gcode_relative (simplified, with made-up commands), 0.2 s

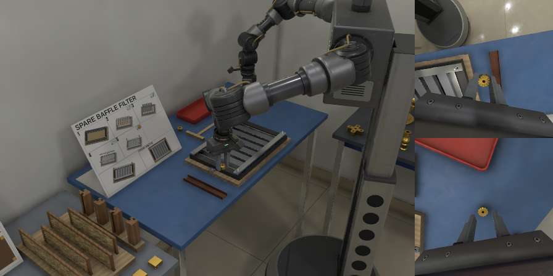R 483 -439 904, -1 1 -100, 16 -99 -1, 35. L 459 230 960, 0 0 -100, 73 68 0, 23. Base. Camera 179 1545 1949, 21 -81 -54, -97 -24 -1

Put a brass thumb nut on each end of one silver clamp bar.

T1 G91 G1 X0.1 Y0.3 Z-5.6
T2 G91 G1 X0.0 Y0.0 Z0.0 A0.0 B0.0 C0.0 S0.3
